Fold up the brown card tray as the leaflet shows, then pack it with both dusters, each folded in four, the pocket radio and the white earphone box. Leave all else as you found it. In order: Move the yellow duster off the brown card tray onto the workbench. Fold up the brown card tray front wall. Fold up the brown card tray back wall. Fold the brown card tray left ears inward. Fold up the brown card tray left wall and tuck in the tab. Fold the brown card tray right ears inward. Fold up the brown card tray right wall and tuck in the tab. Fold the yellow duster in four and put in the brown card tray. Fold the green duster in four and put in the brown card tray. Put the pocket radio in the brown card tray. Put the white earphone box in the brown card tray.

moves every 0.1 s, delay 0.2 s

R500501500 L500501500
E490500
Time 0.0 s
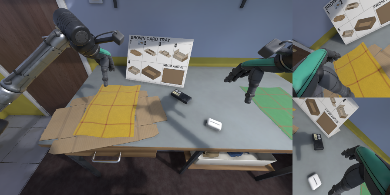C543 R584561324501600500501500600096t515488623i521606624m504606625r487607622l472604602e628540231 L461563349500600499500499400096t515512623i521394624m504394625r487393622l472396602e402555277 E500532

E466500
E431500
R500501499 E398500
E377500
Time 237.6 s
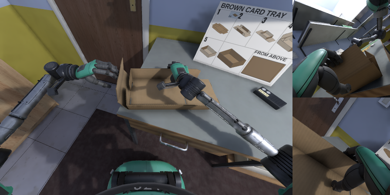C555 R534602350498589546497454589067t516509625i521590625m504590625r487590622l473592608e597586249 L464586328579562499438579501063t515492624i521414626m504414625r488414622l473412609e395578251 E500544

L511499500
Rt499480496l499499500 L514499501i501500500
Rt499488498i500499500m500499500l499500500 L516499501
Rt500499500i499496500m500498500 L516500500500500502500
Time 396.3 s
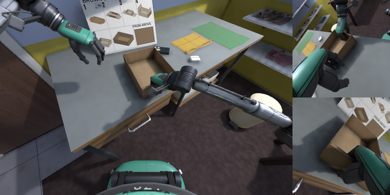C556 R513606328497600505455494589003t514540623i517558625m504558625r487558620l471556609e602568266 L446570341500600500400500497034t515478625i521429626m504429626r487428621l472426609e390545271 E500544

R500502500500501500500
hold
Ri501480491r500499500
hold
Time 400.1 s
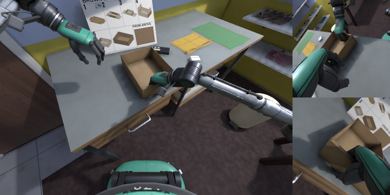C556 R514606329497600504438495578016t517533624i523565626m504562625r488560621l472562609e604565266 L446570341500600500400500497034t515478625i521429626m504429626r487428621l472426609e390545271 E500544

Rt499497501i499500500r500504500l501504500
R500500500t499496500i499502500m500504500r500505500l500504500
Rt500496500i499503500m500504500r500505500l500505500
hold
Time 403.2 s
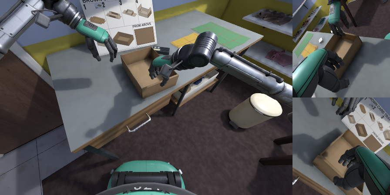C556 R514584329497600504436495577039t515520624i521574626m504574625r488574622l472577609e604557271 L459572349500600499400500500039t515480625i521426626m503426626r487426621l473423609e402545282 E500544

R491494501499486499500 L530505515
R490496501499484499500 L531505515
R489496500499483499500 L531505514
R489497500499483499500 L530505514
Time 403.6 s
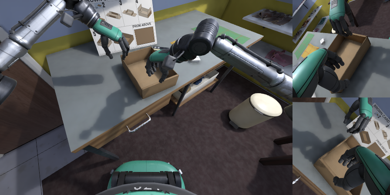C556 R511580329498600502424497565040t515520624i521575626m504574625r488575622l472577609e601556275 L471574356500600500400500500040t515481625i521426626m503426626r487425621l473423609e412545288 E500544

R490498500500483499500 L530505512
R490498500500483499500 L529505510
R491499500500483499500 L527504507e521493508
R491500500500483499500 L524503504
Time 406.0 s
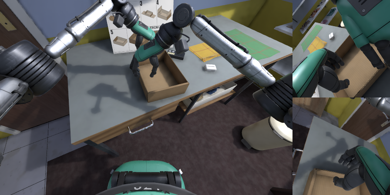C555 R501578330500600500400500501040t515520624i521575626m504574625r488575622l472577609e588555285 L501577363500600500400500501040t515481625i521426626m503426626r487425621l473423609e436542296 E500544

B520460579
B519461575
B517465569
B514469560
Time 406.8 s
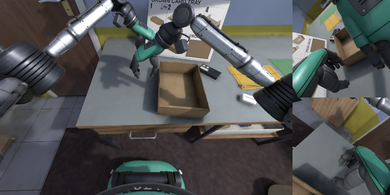C556 R500578330500600500400500501040t515520624i521575626m504574625r488575622l472577609e587555284 L501577363500600500400500501040t515481625i521426626m503426626r487425621l473423609e435542296 E500544

B501495502
B500491499
B500483499
B500476499
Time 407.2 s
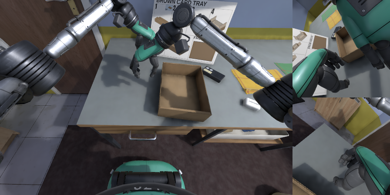C555 R501578330501600500400501501040t515520624i521575626m504574625r488575622l472577609e588555285 L501577363500600500400500501040t515481625i521426626m503426626r487425621l473423609e436542296 E500544

B500469499
B500464499
B500458500
B500452500
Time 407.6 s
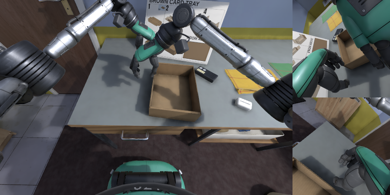C556 R501578330500600500400500501040t515520624i521575626m504574625r488575622l472577609e587555284 L501577363500600500400500501040t515481625i521426626m503426626r487425621l473423609e436542296 E500544

B500447500
B500442499
B500438499
B500434500
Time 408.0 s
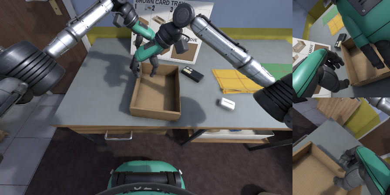C555 R501578330500600500400500501040t515520624i521575626m504574625r488575622l472577609e588555285 L501577363500600500400500501040t515481625i521426626m503426626r487425621l473423609e436542296 E500544

B501432500
B501429500
B500428499
B500427499
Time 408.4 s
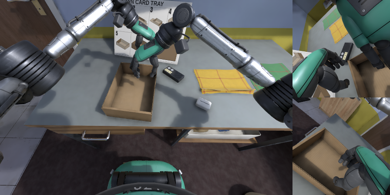C555 R501578330500600500400500501040t515520624i521575626m504574625r488575622l472577609e587555285 L501577363500600500400500501040t515481625i521426626m503426626r487425621l473423609e436542296 E500544

B500427499
B501427500
B500428500
B500430500
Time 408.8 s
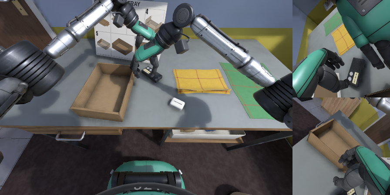C555 R501578330500600500400500501040t515520624i521575626m504574625r488575622l472577609e587555285 L501577363500600500400500501040t515481625i521426626m503426626r487425621l473423609e435542296 E500544

B500433499
B501436499
B500440500
B500444500
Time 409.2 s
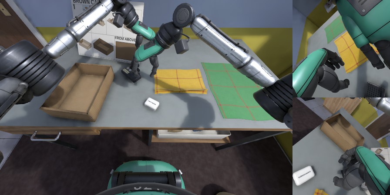C555 R501578330500600500400500501040t515520624i521575626m504574625r488575622l472577609e587555285 L501577363500600500400500501040t515481625i521426626m503426626r487425621l473423609e435542296 E500544

B500449499
B501454500
B500460500
B500466500
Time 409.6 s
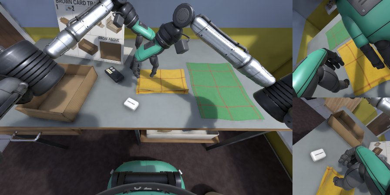C555 R500578330500600500400500501040t515520624i521575626m504574625r488575622l472577609e587555285 L501577363499600500400499501040t515481625i521426626m503426626r487425621l473423609e435542296 E500544

B500472499
B500479500
B500486500
hold
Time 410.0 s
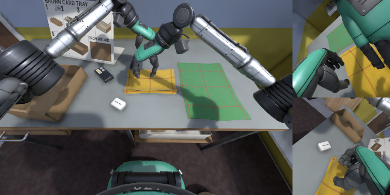C555 R500578330500600500400500501040t515520624i521575626m504574625r488575622l472577609e587555285 L501577363499600500400499501040t515481625i521426626m503426626r487425621l473423609e435542296 E500544

hold
hold
hold
hold
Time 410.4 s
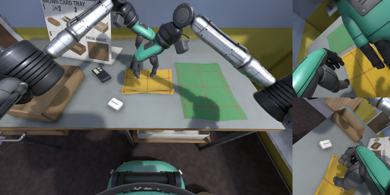C556 R501578330500600500400500501040t515520624i521575626m504574625r488575622l472577609e588555284 L501577363500600500400500501040t515481625i521426626m503426626r487425621l473423609e436542296 E500544

R502504501 L502504500
R501508503 L501508501
R502514505 L501514502
R503518507 L503518502
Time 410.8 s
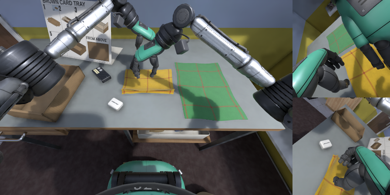C555 R501579330500600500400500501040t515520624i521575626m504574625r488575622l472577609e587556284 L501579363500600500400500501040t515481625i521426626m503426626r487425621l473423609e436542296 E500544

R504523509500501500500 L505523502
R505525510 L505525503
R505527510 L504526503500501500500
R504525510 L504525504
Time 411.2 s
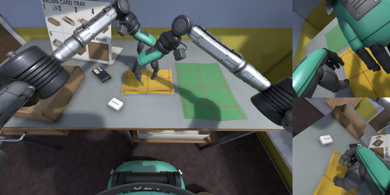C555 R503588334500600500400500501040t515520624i521575626m504574625r488575622l472577609e587559283 L503587364500600500400500501040t515481625i521426626m503426626r487425621l473423609e439546296 E500544

R503523508 L504524503
R503520506 L503520502
R502516503 L501517501
R501514501 L500514500
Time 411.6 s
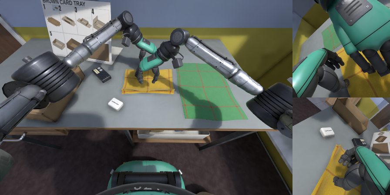C556 R504597337500600499400500501040t515520624i521575626m504574625r488575622l472577609e586562282 L504596365500600500400500502040t515481625i521426626m503426626r487425621l473423609e443548295 E500544

R500513500 L500513500
R500512500 L500512500
R500510500 L500511500
R500509500500501500500 L500510500
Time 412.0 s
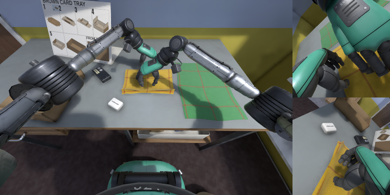C555 R504602337500600500400500501040t515520624i521575626m504574625r488575622l472577609e586564281 L504602365500600500400500502040t515481625i521426626m503426626r487425621l473423609e445550295 E500544

R499507500 L501507500
R500505499 L500505500
L500503500
R500501500
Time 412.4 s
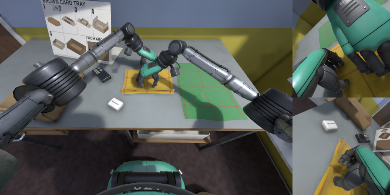C556 R504605337500600499400500502040t515520624i521575626m504574625r488575622l472577609e585565281 L504605365500600500400500502040t515481625i521426626m503426626r487425621l473423609e446551294 E500544

hold
hold
R500502500 L500502500
R500503500 L500503500
R500504499 L500504499
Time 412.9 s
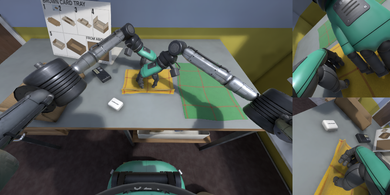C555 R504605337500600500400500502040t515520624i521575626m504574625r488575622l472577609e585565281 L504605366500600500400500501040t515481625i521426626m503426626r487425621l473423609e446551294 E500544

R500504499 L500503499
hold
L500501500
R500501500
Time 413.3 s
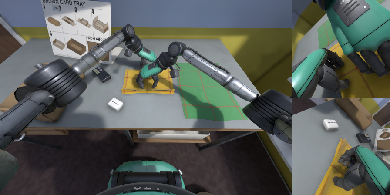C555 R504606337500600500400500502040t515520624i521575626m504574625r488575622l472577609e585566280 L504606365500600500400500501040t515481625i521426626m503426626r487425621l473423609e446552294 E500544

L500501500
hold
R500502500500500501500 L500502500500500499500
L500503500
R500503500500500502500 L499503500500500498500
R500503500 L499503500m501499500
L499504500500500499500
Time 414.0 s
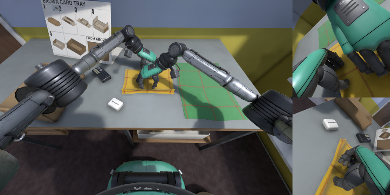C555 R504607337499600500400499502040t515520624i521575626m504574625r488575622l472577609e586566280 L504606366501600500400501502040t515481625i521426626m504426626r487425621l473423609e446552294 E500544

L500504500
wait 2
Rt500503500i500498500m500499500r500495500l500495500 Lt500499500i500501500m500501500r500501500l500501500
Rt500507499i500495499m500498499r500494500l500493500 Lt500498500m500502500
Rt501512498i500493499m500497499
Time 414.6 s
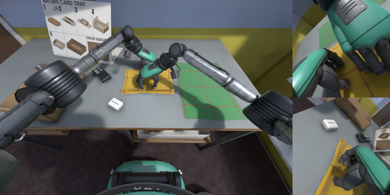C555 R504607338498600500400498502040t515519624i521575626m504574625r488575622l472577609e586566280 L504606366502600500400502501040t515481625i521426626m504426625r487425621l473423609e445552294 E500544

Rt501510498m500497499r500497500 Ll500501500
R500503500t501512498i500494499m500496500r500498500l500498500 Lt500497499i500504499r500505500l500505500
Rt500507499r500497500l500498500 Lt501492499i500506499m500502500r500507500l500508500
Rt500502500i500498500r500497500l500497500 Lt501487498i499508498m500503499
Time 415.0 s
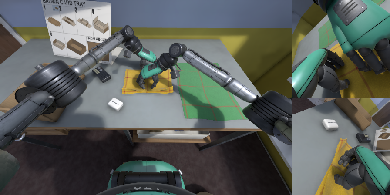C555 R504607338498600500400498502026t516528623i521568625m504571624r488569622l472570610e586566280 L504606366502600500400502501038t515480625i521427626m504427625r487426621l473424609e445552294 E500544

Rt500498501m500498500r500496500l500496500 Lt501487498
Rr500498500l500498500 Lt501485497i500507499m500505499r500503500l500502500
Rt500495501i500502500m500500501r500502500l500502500 Lt500492498i500504499r500503500l500502500
Rt499493502i500503501r500504500l500504500 L500502500t500495499i500504500m500504500r500504500l500503500
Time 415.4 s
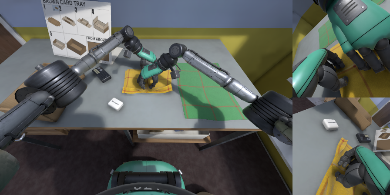C555 R504607337498600500400498502019t516532622i521565625m504568625r488565622l472567610e586566280 L504607366502600500400502501022t516470623i520435624m504429625r487433621l473432609e445553294 E500544

Rt499493502r500504500l500504500 Lt500501500i500501500m500503500r500504500l500504500
Rt500497501i500501500r500498500l500498500 Lt500502501
Rt500504499i500497499m500498499r500495500l500495500 Lt500504501r500502500l500503500
Rt501509498i500494499m500496499 Lt499508503i500495502m499501501r500496500l500496500
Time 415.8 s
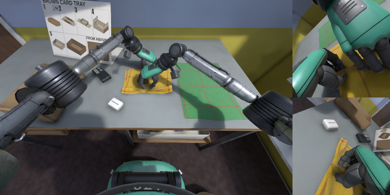C555 R504607338498600500400498502024t515529624i521568625m504568626r488568622l472570610e586566280 L504607366502600500400502502013t516464622i521439624m504433624r487438621l473435609e445553294 E500544

Rt501514496i500492498m500495498
Rt502520493i500489497m500494498 Lt499505502m500499501r500498500l500498500
Rt502517493i500490497m501494498r500498500l500498500 Lt500495499i500503499m500501500r500504500l500504500
Rt501513495i500492498m501495499 Lt501487497i500508498m500503499r500505500l500505500
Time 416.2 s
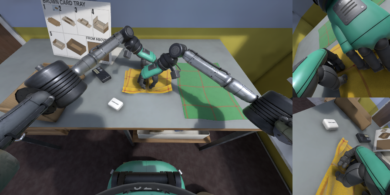C555 R504607338498600500400498502009t516539621i521562624m504564624r488563622l472565610e586566280 L504606366502600500400502502019t515469624i521436625m504434625r487435621l473433609e445553294 E500544

Rt501508497r500497500l500497500 Lt501484495i500509497m500504498
Rt501511496i499491498m500497500r500497500 Lt502480493i500511497m500506498r500502500l500502500
Rt501510497r500497500l501497500 Lm500505499r500502500l500502500
Rt501510496m500497500 Lt502485493i499510497m500506499
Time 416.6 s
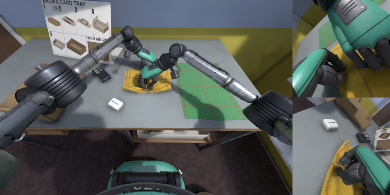C555 R504607337498600500400498502000t517546619i521559624m505560623r488560622l472562610e586566280 L504607365502600500400502502003t516457621i521443623m504437624r487440621l473438609e445553294 E500544

Rt501509496m500497499r500497500l500497500 Lr500503500l500503500
Rt501510496i500490497m500496499l500497500 Lt502485493i499511496m500504499
Rt501509496 Lt502486494r500503500l500503500
Rt502516492i500486495m500494498 Lt503483492i500513495m500504499
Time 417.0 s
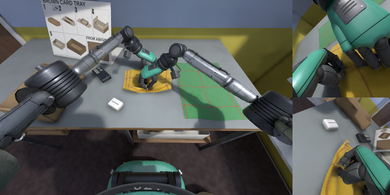C555 R504607338498600500400498502000t516546620i520559624m504559624r488557622l472559610e586566280 L504607365502600500400502502000t515456621i520442624m504442623r487442622l473440609e445553294 E500544

Rt502517492r500499500
Rt503523488i499483493m500492497 Lt504477488i499517494m501505499r500501500
Rt503523487i499482493l500499500 Lm501505498l499501500
Rt503524486i499481492m500492496r500499500 Lt504474486i498519493m501506498r500501500
Rt504525486i500480492m501491496 Lt504472484i499520491m500507497r500502500l500502500
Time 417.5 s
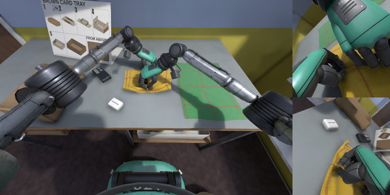C555 R504607338498600500400498502000t516546620i520559625m504557624r488555622l473557610e586566280 L504607366502600500400502502000t516455621i521443625m504444623r487445622l473443609e445553294 E500544

Rr500499500l500499500
Rr500499500 Ll500502500
Rt503525486m500490496r500498500l500498500
Ri495480492 Lr500501500
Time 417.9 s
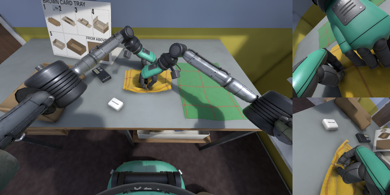C555 R504607338498600500400498502000t517547620i525558625m505558625r488554622l472556610e586566280 L504607365502600500400502502000t513455621i517442625m504444623r487447622l473445609e445553294 E500544

Rt503526485
Ri497480491m501489495
Ri501479491
Li503521491
Rm500489495
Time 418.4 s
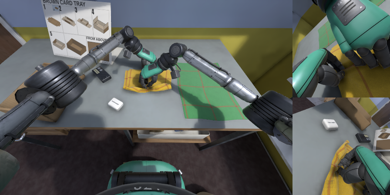C555 R504607338498600500400498502000t515547620i521558625m504558625r488553622l472555610e586566280 L504607365502600500400502502000t513455621i517442625m504444623r487447622l472445609e445553294 E500544

hold
Lt506471484
Rr500499500 Lm501507497
hold
Rl500499500 Li500522491
Lm500508497r500501500l500501500
Lt505471483
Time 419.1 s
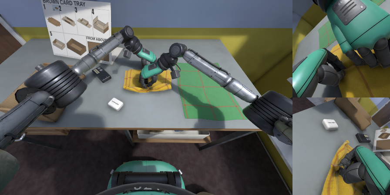C555 R504607338498600500400498502000t512547620i517559625m503557625r488552622l472555610e586566280 L504607365502600500400502502000t515455622i520442625m505444624r487447622l472445609e445553294 E500544

Lm500509496
Lt504471483r500501500l500501500
hold
hold
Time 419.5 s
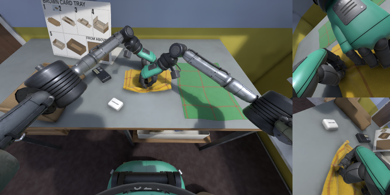C555 R504607338498600500400498502000t512547620i517559625m503557625r488552622l472554610e586566280 L504607366502600500400502501000t516454621i525444625m504444624r487449622l472447609e445553294 E500544

Rt507524487l500501500 Lt503474485i495520491
R500502499t505512495i503486495m501493497r500502500l500502500 Lt501486493i496513495m500505498r500498500l500498500
Rt503495502i503496499m501500500r500506500l500505500 Lt500504501i497502499m500499500r500493500l500495500
Rt502488504i503500500m501502500r500507500l499507500 L499502501t500512503i499498500m500496501r500492500l500493500
Rt502486504i502501500r500506500l500506500 Lt500513503i498497500
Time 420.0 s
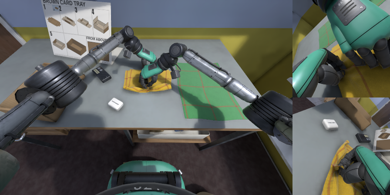C555 R504607338498600500400498502000t514546621i519559625m503558625r488554622l472556610e586566280 L504606365502600500400502502000t515455622i522443626m504444624r487447622l473445609e445553294 E500544

R500501500t501487503 Lt500512503i499497500r500497500l500496500
R500501500t501490502 Lt500505501m500498501
Lt500504501i500498500
Rt500492501i500502500m500503500r500503500l500503500 L500502500t500506500i500497500m500497500r500497500l500497500
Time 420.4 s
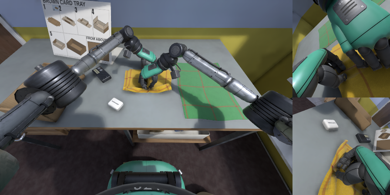C555 R504607337498600500400498502011t515534624i521559625m504559625r488560622l472562610e586566280 L504606365502600500400502502010t515465624i521441625m504441625r487441622l473439609e445553294 E500544

L500501500m500497500l500497500
R500501500t500493501 Lt500506500m500497500
Lm500499500
Rt500494500i500503500m500502500r500502500l500503500 Lt500506500i500498500m500497500r500497500l500497500
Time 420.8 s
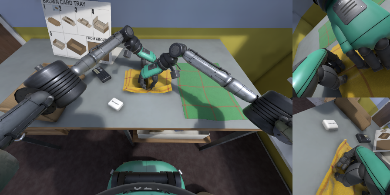C555 R504607337498600500400498502017t515529625i521561625m504562625r488562622l472564610e586566280 L504606365502600500400502502017t515470624i521438625m504438625r487438622l473436609e445553294 E500544

R501501500m500502500
L500500500t501504501
Rt500498500
Rt500497500i500503500m500503500r500503500l500502500 Lt501503501i500497500m500498500r500497500l500497500
